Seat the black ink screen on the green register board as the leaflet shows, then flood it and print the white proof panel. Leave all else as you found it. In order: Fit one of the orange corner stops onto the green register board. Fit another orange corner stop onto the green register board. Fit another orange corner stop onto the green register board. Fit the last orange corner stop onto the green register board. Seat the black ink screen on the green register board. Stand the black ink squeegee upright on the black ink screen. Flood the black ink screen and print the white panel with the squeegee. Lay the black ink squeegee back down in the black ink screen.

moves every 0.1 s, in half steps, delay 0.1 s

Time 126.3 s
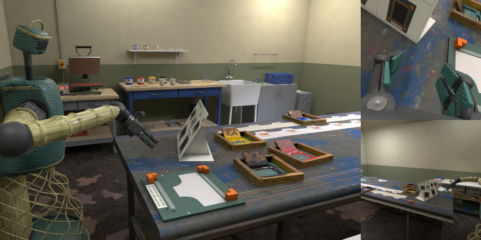C515 R467612581565571526537500407073e377568458

R504474611502498496500
R505476609502498496500
R506480611
R509482609502498498500
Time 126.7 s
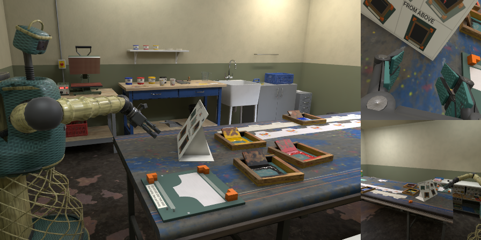C515 R468607605567569527538500407073e396551475

R511484609502498496500e578448594
R512484611e575456597
R515488609
R517490609502498498500
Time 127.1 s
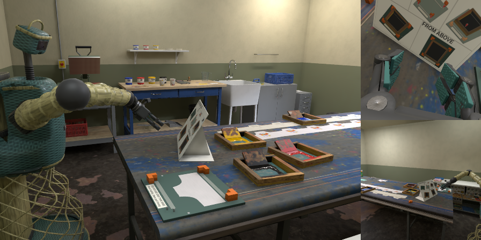C515 R471604629567568528538500408073e413540497

R519490608502498496500
R521492608
R523496608500500496500
R525496608502500496500
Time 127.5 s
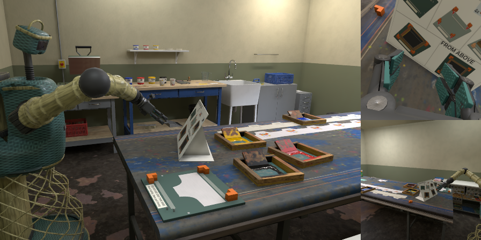C515 R475603649568567529539500408073e422534514

R527498606
R529502604502498498500e537504599
R531504604500498496500
R535508601
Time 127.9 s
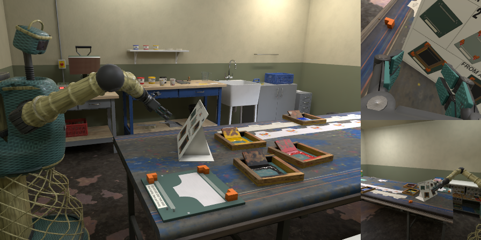C515 R481603672569566529539500408073e431532538

R537508603
R537510601502498496500
R541514599
R544518595
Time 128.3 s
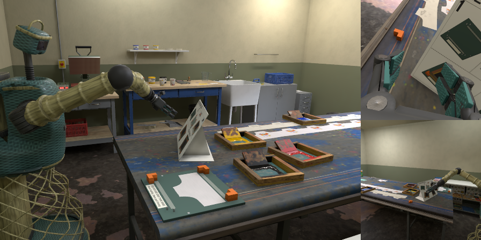C515 R488605695570565530540499408073e436534560

R548520596502500498500
R550524592
R554528588
R558534584500500496500
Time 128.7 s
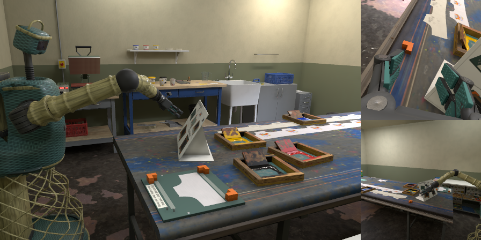C515 R499610716570565530540500408073e439540582

R561538578
R565542575
R570550567
R566552555
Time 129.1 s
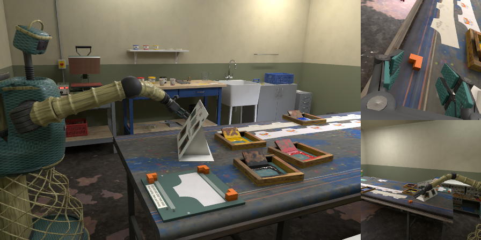C515 R512619734571564530539500408073e439551602

R542532531502498496500
R518508507
hold
R502498494
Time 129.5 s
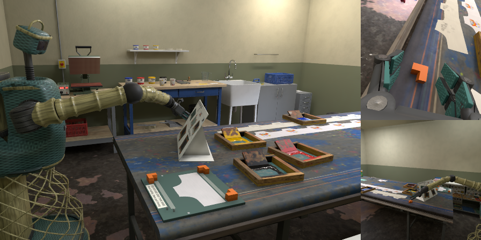C515 R519624740571563531540500408073e439560612

hold
hold
R502498496
R504500494
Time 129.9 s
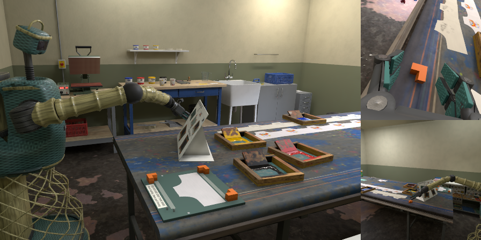C515 R519625740571563531540500408073e439560612

hold
R502500498
hold
hold
R512520505
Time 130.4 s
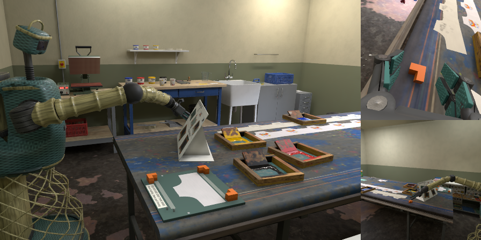C515 R520625739571563531540500408073e439560612

R525540510
R529552512
R527548512500500500500
R523538512
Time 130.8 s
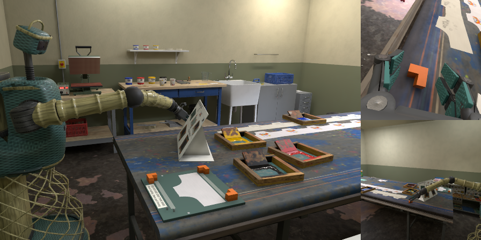C515 R526634742571563531540500408073e439568617

R519532511
R516528507
R514520505
R508510503500500500500
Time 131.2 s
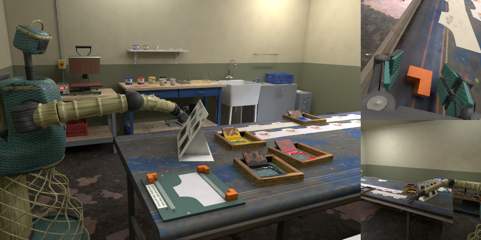C515 R529640743571563531540500408073e438573620

hold
hold
R498498500500500500460
R500500500500500500460
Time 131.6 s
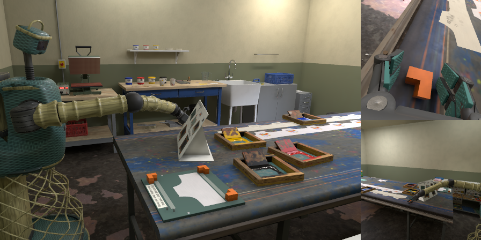C515 R530641744571563531540500408073e438575621

R500502500500500500460
R500502500500500500460
R500502500500500500490
R500502500500500500490
R500502500500500500490
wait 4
R500482498
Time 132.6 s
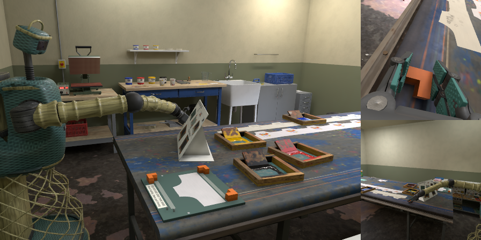C515 R530641744571563531540500408043e438575621

R500462498
R498446502
R494442498500502500500
R474444476500514500500
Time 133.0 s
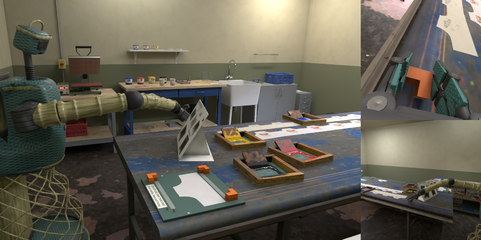C515 R530634743571563531540500408043e438571620

R449452450500524500500
R434458435500526500500
R431468431498524502500
R431476431498524502500
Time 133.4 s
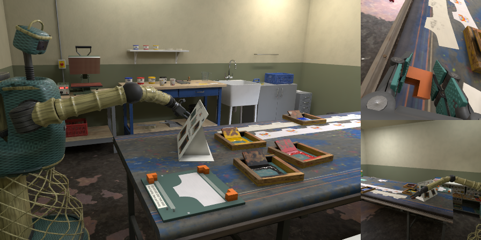C515 R520624734575562522527501404043e438558612

R429478431498522502500
R427480429498522502500
R427482427500522502500e499462454
R429484427500522500500e497466458
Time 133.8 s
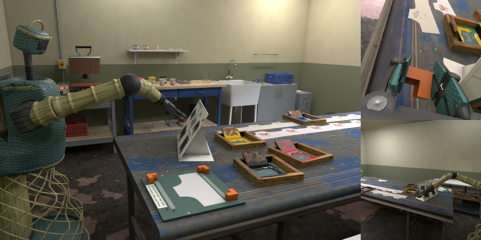C515 R503618717578563508510500401043e438545599

R427486429498522500500e494466464
R425486431498522502500
R425486431498526502500
R429486429498530502500
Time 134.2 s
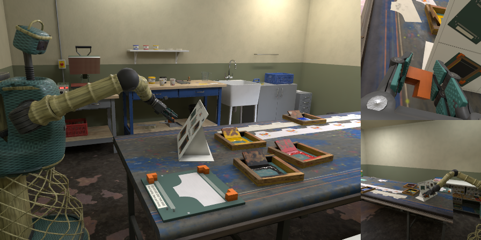C515 R489616704578563498497501400043e437539592

R436486437498530502500
R461490461498520500500
hold
R498502500
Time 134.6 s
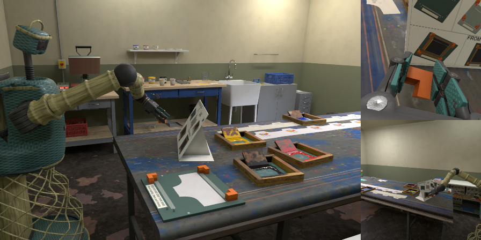C515 R476613691576562484479500402043e436534588

R500502502
hold
hold
R498500502
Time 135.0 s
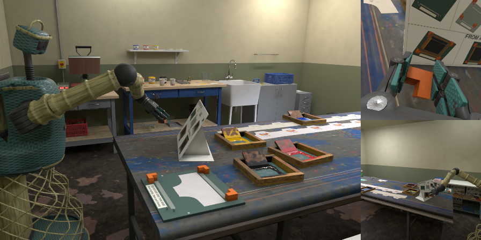C515 R476613691576563483478500402043e436534589

hold
hold
hold
B500500496
B500500485
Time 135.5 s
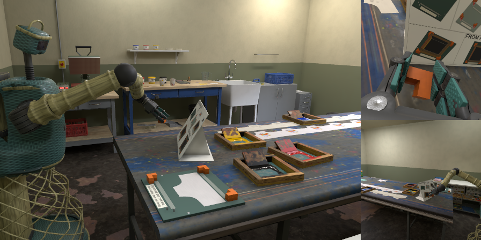C515 R476613691576563483478500402043e436534589

B500500470
R500500496 B500500455
R500500494 B500500444
B500500436
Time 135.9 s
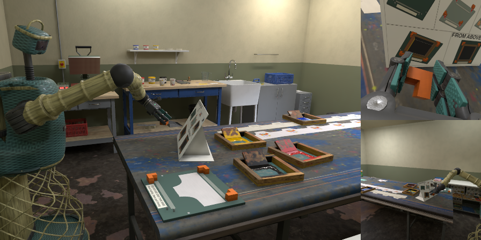C515 R481613675574563476470499405043e432534577

B500500431
B500500429
B500500433
B500500441
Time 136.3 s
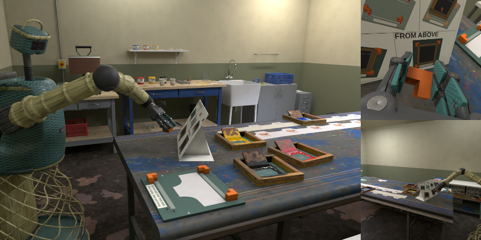C515 R488613634568563462451500413043e420534548

B500500453
R500498504500502500500 B500500466
B500500482
R500500504500500500500
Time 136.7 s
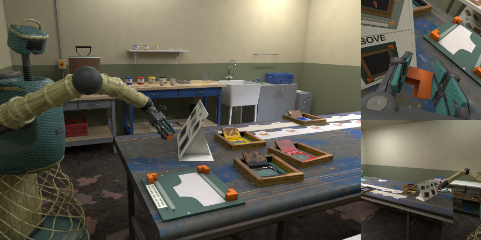C515 R487613605562563453439500421043e408534529

R500500506
hold
hold
B500500500
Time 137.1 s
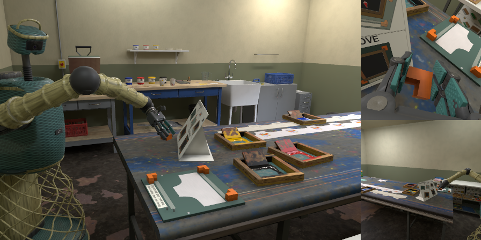C515 R487613604561563452438500421043e407534529

B504500495
B516500483
B530499468
R506506494 B542498455
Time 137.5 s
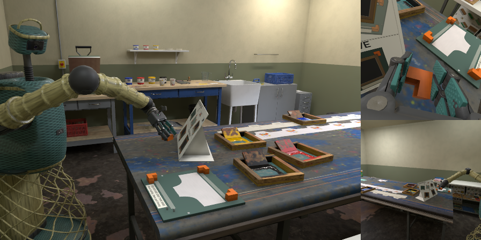C515 R492613592559562449434500425043e409534521

R502504494 B550498448
R498498498 B553497445
B551497445
R498498498 B545498453
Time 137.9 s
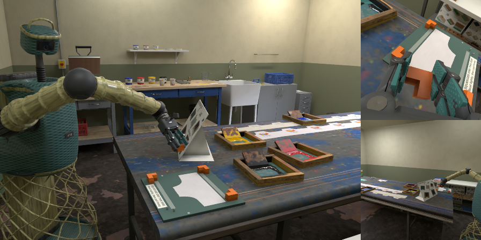C515 R506613553549563440423500436043e412534496

B534499466
R500498506 B520499481
hold
R497496508
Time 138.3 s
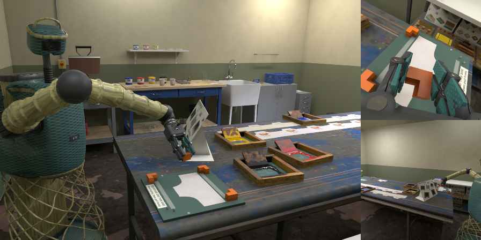C515 R510613536545563437419500442043e412534486

hold
hold
hold
hold
